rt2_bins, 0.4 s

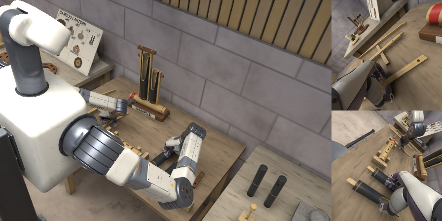R 538 -181 89, -1 -15 -99, 5 99 -15, 50, tips 14 14 124, 21 79 125, 4 80 125, -12 80 122, -28 82 109. L 564 267 0, 0 0 -100, -10 -100 0, 14, tips 18 -26 106, 17 -68 108, 6 -44 74, -10 -40 66, -21 -39 60. Base. Camera -249 -607 1133, 64 41 -65, 61 -79 10

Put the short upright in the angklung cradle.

0 128 128 128 128 128 128 121 128 128 128 128 128 128 128 128 128 128 128 128 128 128 128 128 128 128 128 128 128 236 128 124 128 128 132 128 128 128 128 128 128 128 128 128 128 128 128 128
